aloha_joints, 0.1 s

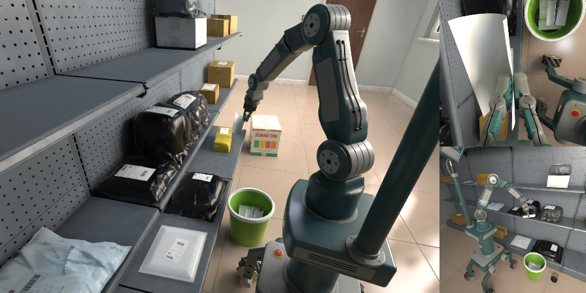R joints 45 22 112 1 25 -145, 392 -369 918, 25 -24 -94, -96 -20 -20, 1. Base. Camera 166 660 1356, 28 -82 -49, -94 -34 3
[0.784, 0.388, 1.957, 0.013, 0.443, -2.539, 0.02, 0.000, 0.000, 0.000]

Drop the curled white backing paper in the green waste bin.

[0.819, 0.495, 1.952, -0.004, 0.369, -2.554, 0.00, 0.000, 0.000, 0.000]
